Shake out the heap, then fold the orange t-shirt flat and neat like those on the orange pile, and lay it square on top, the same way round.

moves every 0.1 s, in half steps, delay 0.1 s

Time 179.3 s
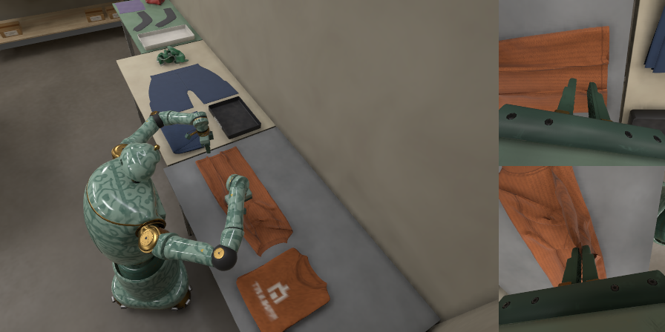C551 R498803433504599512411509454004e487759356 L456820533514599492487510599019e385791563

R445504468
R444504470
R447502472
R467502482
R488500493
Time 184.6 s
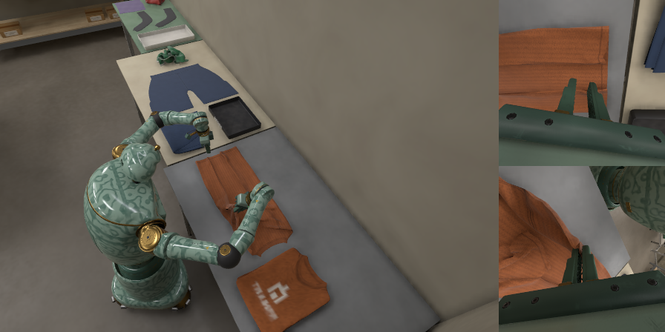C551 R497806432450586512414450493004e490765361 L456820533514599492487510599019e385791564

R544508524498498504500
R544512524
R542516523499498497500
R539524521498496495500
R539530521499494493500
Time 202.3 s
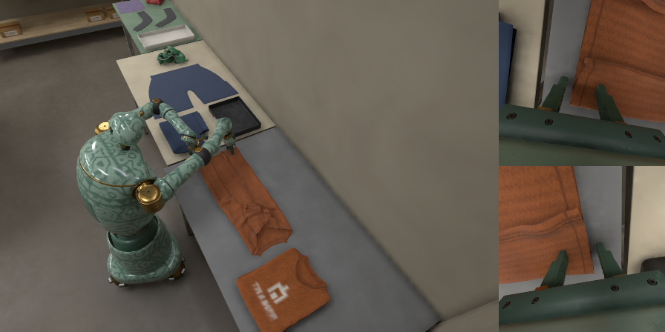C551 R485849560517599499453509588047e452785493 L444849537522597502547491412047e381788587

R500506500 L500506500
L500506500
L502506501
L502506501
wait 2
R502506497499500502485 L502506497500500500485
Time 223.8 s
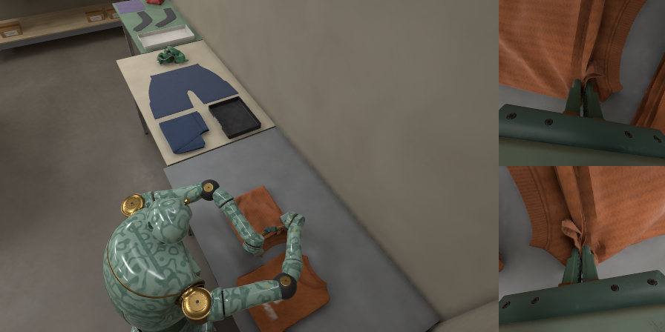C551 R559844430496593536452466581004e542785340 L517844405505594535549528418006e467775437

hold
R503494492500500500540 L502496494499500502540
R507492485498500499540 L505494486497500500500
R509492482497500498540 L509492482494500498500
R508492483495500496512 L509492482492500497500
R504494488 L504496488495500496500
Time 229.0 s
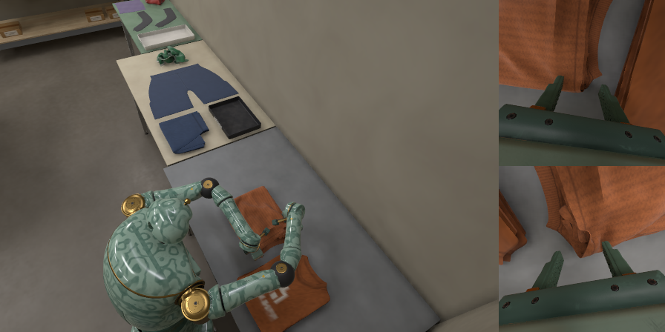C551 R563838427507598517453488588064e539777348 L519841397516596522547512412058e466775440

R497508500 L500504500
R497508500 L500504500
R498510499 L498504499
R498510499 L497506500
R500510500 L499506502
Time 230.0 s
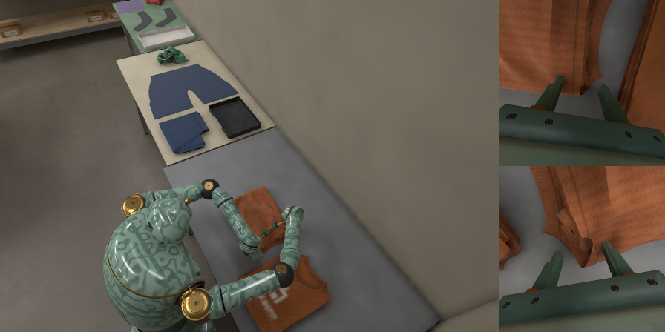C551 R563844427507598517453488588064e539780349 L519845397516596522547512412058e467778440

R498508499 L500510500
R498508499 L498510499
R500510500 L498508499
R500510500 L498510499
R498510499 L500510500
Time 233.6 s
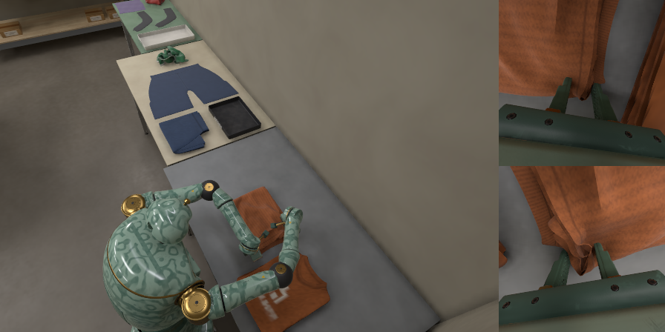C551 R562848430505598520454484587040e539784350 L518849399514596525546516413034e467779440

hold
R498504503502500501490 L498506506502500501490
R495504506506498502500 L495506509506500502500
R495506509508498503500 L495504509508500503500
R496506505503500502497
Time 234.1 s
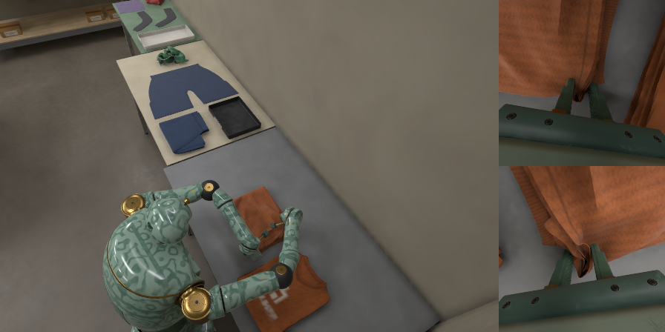C551 R561848431504597523454481587030e539784349 L518849401513595528546519413024e467779440

hold
R498504503500500500500
L499504502500500500504
R499506502
hold
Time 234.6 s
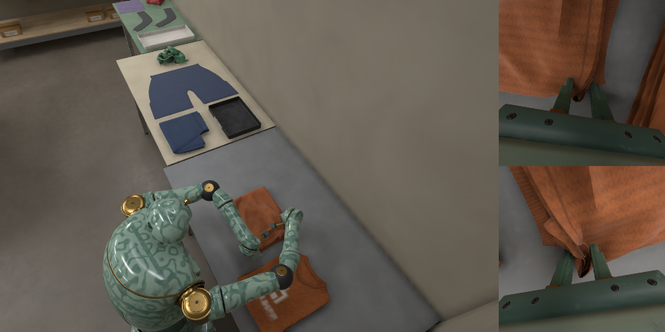C551 R561848431503597525454479587028e539785349 L518849401513595529546520414028e467778439

R500504500500500500504 L500506500499500502496
hold
R499506502
R499506502498500499497
hold
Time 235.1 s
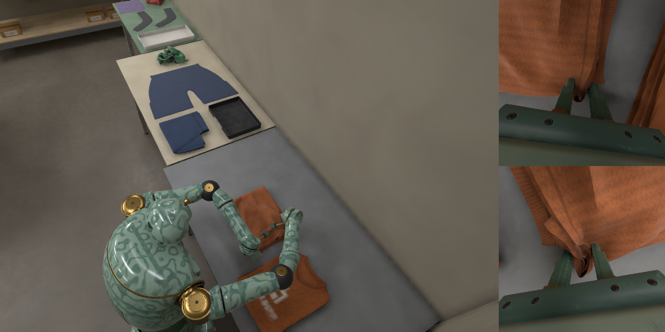C551 R561848431503597525454479587032e539785349 L518849401512595529546520413024e467779439

hold
hold
R500506500500500500490 L499504502500500500492
R498506503503500502490 L498506503502500501500
R497508508505500504500 L496506505505500504500
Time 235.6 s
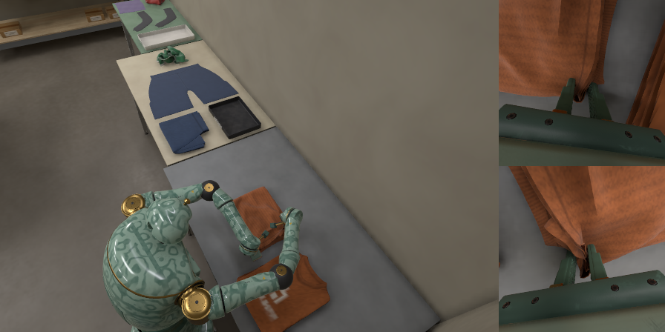C551 R561848431503597525454479586020e539785349 L517849401512595529546521414017e467778439

R497506508505500504500 L496504505505500504500
hold
hold
R500500500500500500504 L500500500
hold
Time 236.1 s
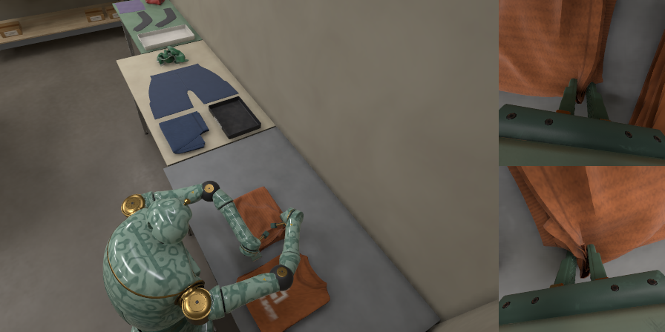C551 R561848432501596528455476586024e539786348 L517849402511594531545523414017e467778438

R500500500500500500497
hold
hold
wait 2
R499502502500500500490 L499502502500500500492
R496504505500500500490 L498502503502500501492
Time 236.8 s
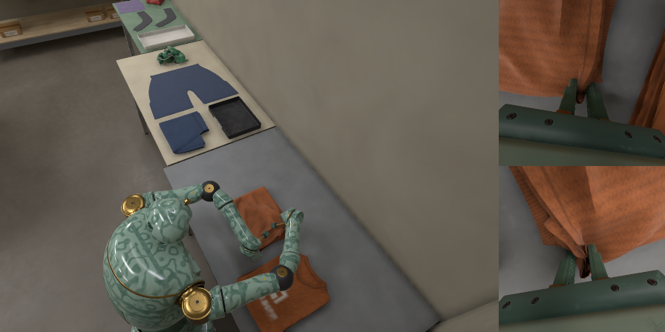C551 R561848432501596528455475586021e540786348 L517849402511594531545523414017e467778438

R497508508503500500493 L498504506503500502495
R498506506503500500493 L499506504503500502495
R499506502500500500495
hold
hold
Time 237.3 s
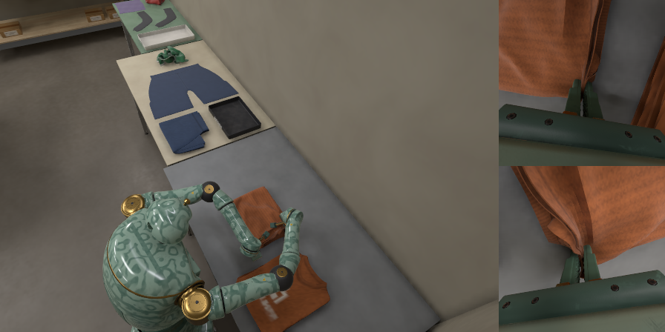C551 R560848433501596529455474585008e539786348 L517849402510594533545526414006e467777437

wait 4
R498490506496500499500 L498488506497500498500
R495474509494500498500 L495472509494500495500
R492464514494500498500 L493462512
R492460514 L491458511
R493458512 L492458514
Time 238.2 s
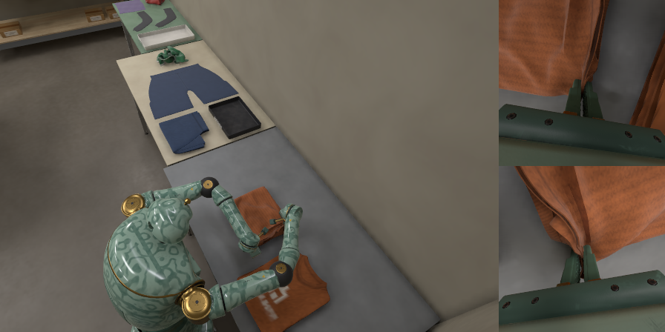C551 R559843435502597526455478586007e538783351 L516844404512594531546522414005e466774442

R493460512 L490460513
R493460515 L492460514
R492464514 L491464511
R494478508 L494478508
hold
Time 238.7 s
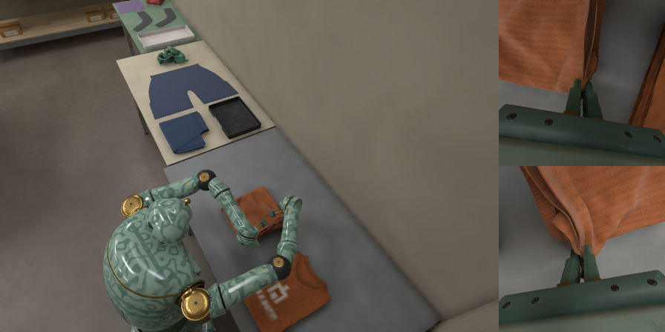C551 R557832439502597526455478586007e536777355 L514833408512594531545522414005e463766445

R500500500
hold
L498498499
hold
hold
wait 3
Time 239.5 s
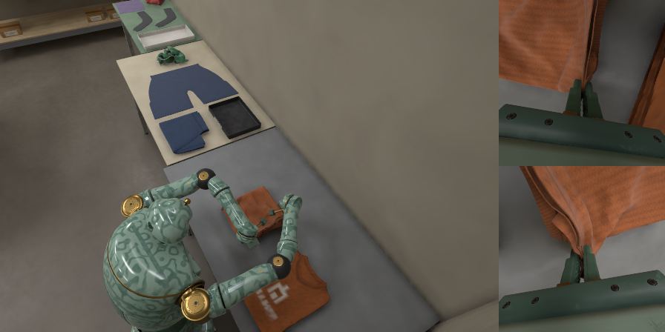C551 R557832439502597526455478586007e536776355 L514833408512594531545522414005e463766446

R494472508500502500500 L491474508497500500500
R488448516498504499500 L485450519497502500500
R485438519 L482440524497504500500
R486440517497502498500 L480440522497504500500
R488440516497504498500 L483442522497502500500
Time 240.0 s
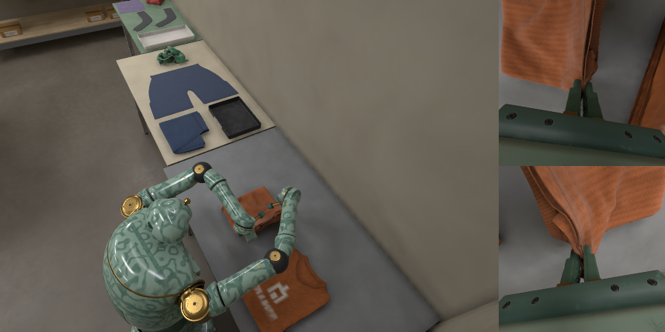C551 R555821442503597525456479587007e534771358 L511822412513595529544520412005e459760450

R486440517497504498500 L483440522496502499500
R486440515498504499500 L481440521
R486440512498504499500 L480440520498504499500
R488440503497508498500 L479440514496508499500
R488440496495512496500 L480440512496512499500
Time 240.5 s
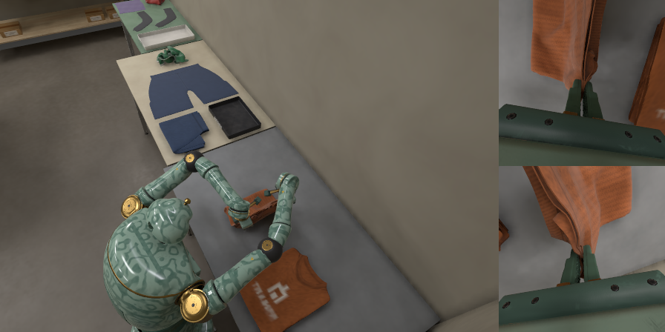C551 R551805446505597522459482590007e528762365 L506806418515596525541517410005e451751457

R490438490495514496500 L477440510496514499500
R489438484494516498500 L475440509496516499500
R490440480494518498500 L477442507496516499500
R490444480496518499500 L478444506496516499500
R490448474496518499500 L479448507496518499500
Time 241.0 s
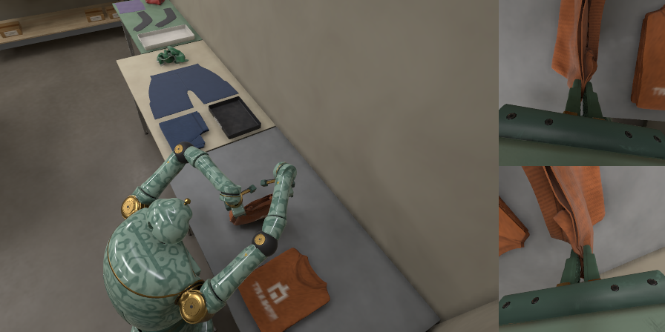C551 R549789442510598516473487595007e522752366 L501790421520596518528512405005e441743463

R491454470496520499500 L481452505496520499500
R491460465496522499500 L482460504496522502500
R492466461497524500500 L486466505497524500500
R494470459497526500500 L488470503497524500500
R492470458497526500500 L488470503497524500500
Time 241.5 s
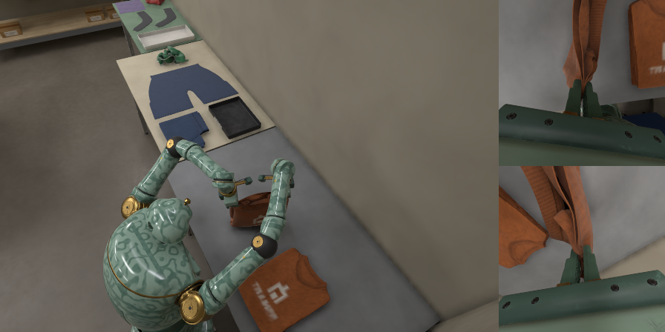C551 R547778434513599511492490599007e521744361 L496779423523597510508509401005e434739466

R492470458497526500500 L488472503497526500500
R492472458497526500500 L488472503497526500500
R493474457496526502500 L488472503497524500500
R492472455496524502500 L488472503497524500500
R490472457496524499500 L488472503497526500500
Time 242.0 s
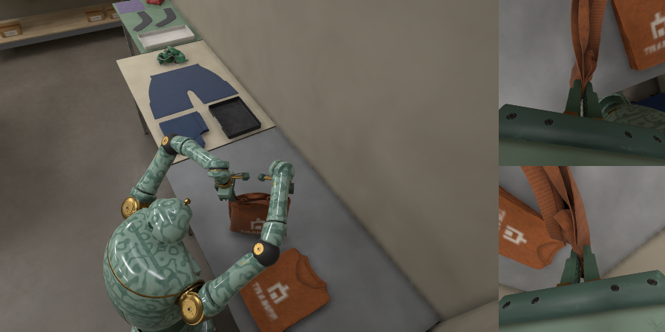C551 R545770422514599505517493598007e521738353 L493771424525597502484506401005e429737469

R492474461496524499500 L489474501497524500500
R496482476497516500500 L492484501499514502500
hold
L498498499500502500500
hold
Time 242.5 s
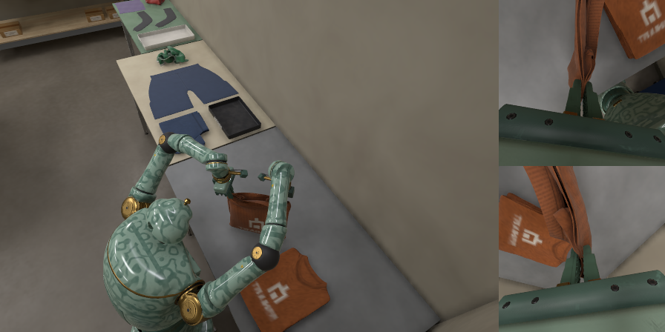C551 R544766416515599501530495595007e520734348 L491767425524597497471505404005e426736470

L498498499
hold
R500498497
R499498494
hold
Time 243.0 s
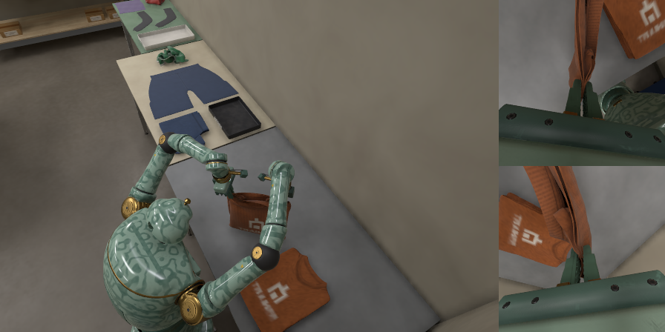C551 R544766416515599501529495595007e520734348 L492767425524597497470505405005e426736470

R498498499
hold
hold
hold
hold
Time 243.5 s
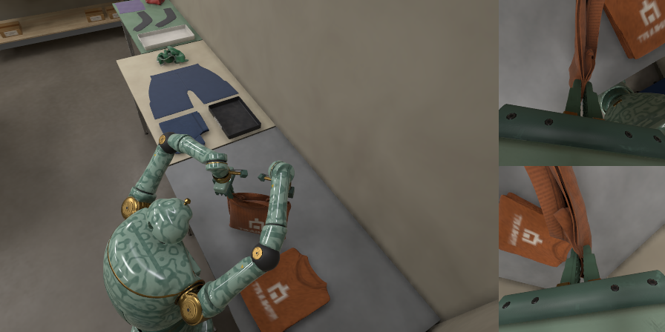C551 R544766415515599501529495595007e520734347 L492767425524597497470505405005e426736470

hold
hold
hold
hold
hold
hold
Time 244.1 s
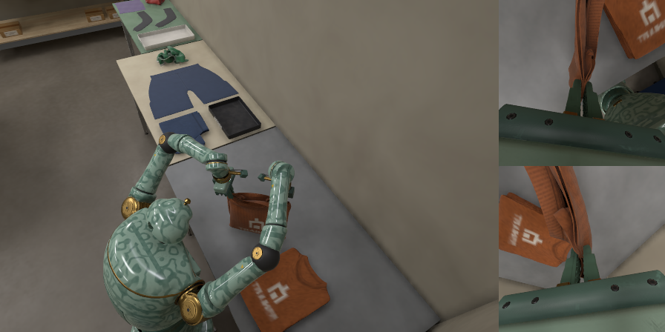C551 R544766415515599501529495595007e520734347 L492767424524597497470505405005e426736470

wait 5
R490496477500506500500 L496494489500506500500
R482492455500512500500 L493490477500510500500
R479490446500514500500 L492486471500512500500
R479490448499514502500 L492486474499514502500
R480492451498512503500 L493488477499512502500
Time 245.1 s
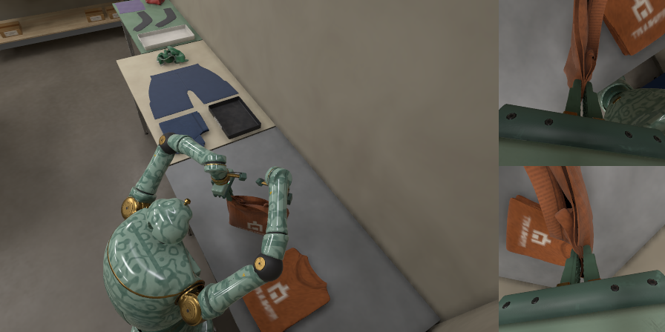C551 R540765406515599500537494593007e522732339 L490765420524597495463505407005e427735468

R478492450496512502500 L493488477497512500500
R477492449497514500500 L492488474497514500500
R478492450499514502500 L491488475499514502500
R478492450499514502500 L493488477500512500500
R479494448499512502500 L494490475500512500500
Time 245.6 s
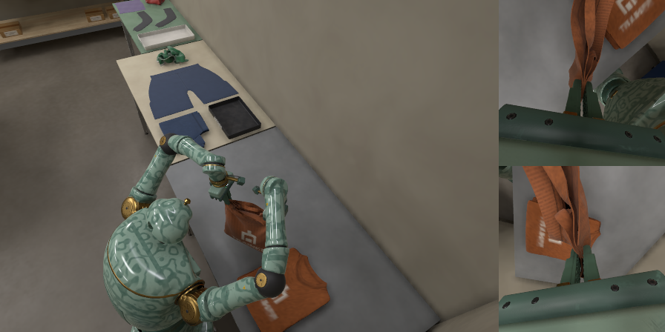C551 R535763393514599497548496588007e523731327 L489762414522597491453503412005e428734466

R478496450499512502500 L492492474499512502500e511502493
R478500450497514500500 L492494474497512500500e512504494
R478502450497514500500 L493498477497514500500e509502495
R478502450499514502500 L491498475500514500500e509500492
R479502448499514502500 L492498474500512500500
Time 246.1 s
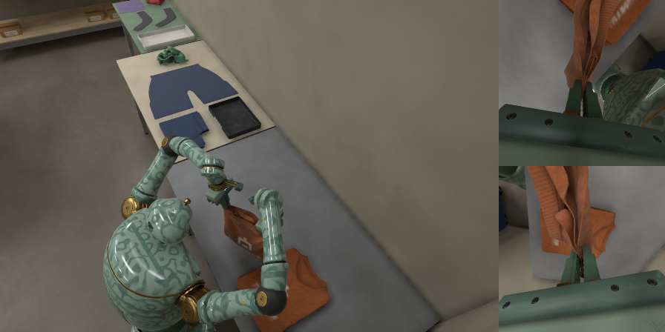C551 R529763379513599494558497582007e523731315 L487760407520597487443501418005e431734464

R479502448498512503500 L494498475499512502500
R480502451496512502500 L493498477499514502500
R480504451497514500500 L491498475497514500500
R478502450499514502500 L491498475497512500500
R480502454499512502500 L493500477500510500500
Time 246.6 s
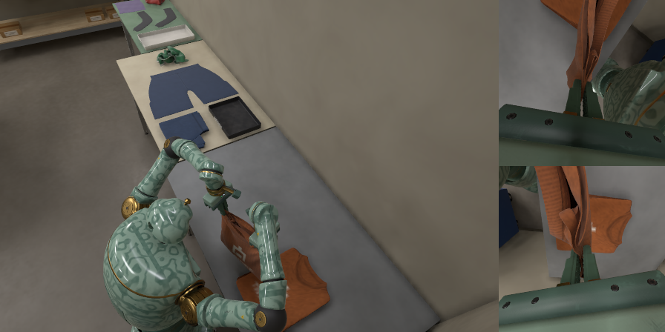C551 R524764366511599492567499574007e522733303 L485760400518597484433500426005e433734461

R487502472 L495500486500508500500
L498498496
L499498502
hold
hold
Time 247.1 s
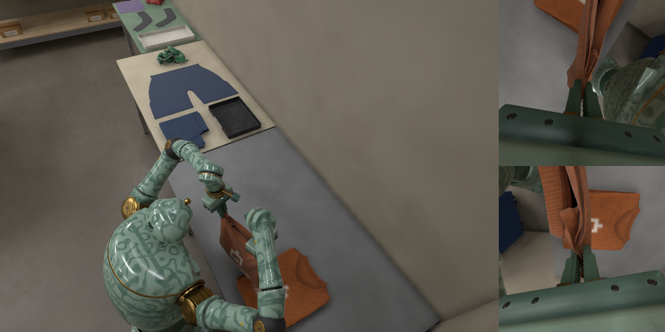C551 R521765361510599491570500571007e521735298 L485760398517597483430500429005e434734460

hold
hold
hold
hold
hold
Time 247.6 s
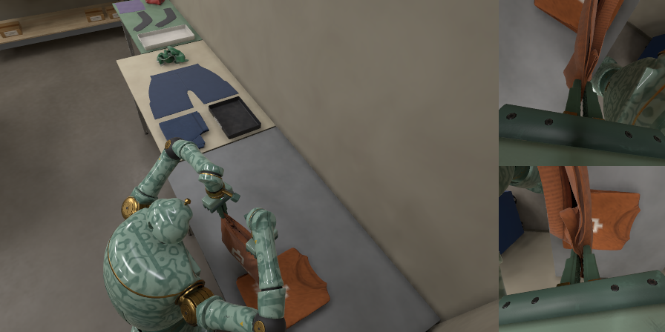C551 R521765361510599491570500571007e521735298 L485760398517597483430500429005e434734460

hold
hold
hold
hold
hold
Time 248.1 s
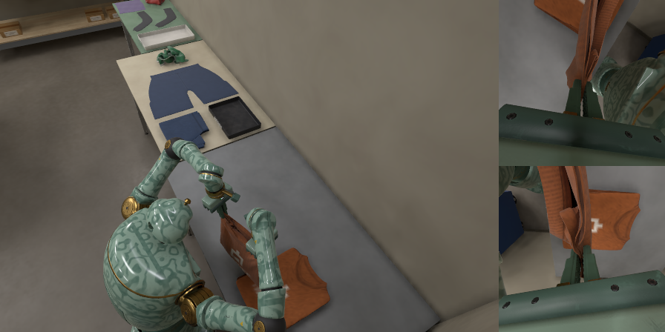C551 R521765361510599491570500571007e521735298 L485760398517597483430500429005e434734460

hold
hold
hold
hold
B500500498
B501497489
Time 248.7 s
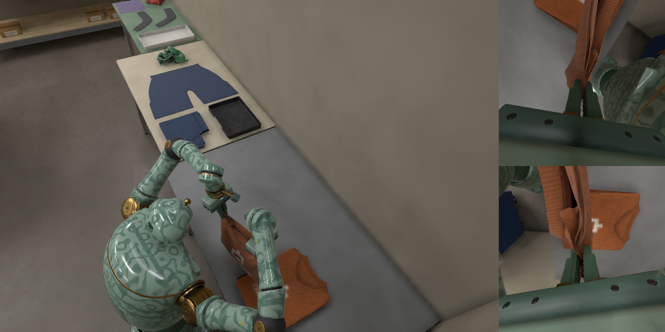C551 R521765361510599491570500571007e521735298 L485760398517597483430500429005e434734460

B501493473
B501489457
B502486444
B503485437
B502485437
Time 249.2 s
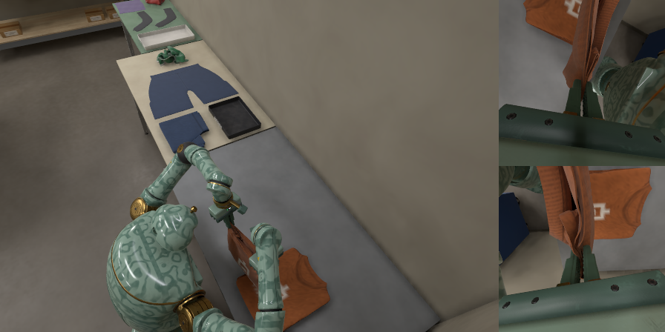C551 R525765343509599489578500562007e517735281 L493760385515597481422500438005e451734452

B502486443
B502489454
B501493469
B501497486
hold
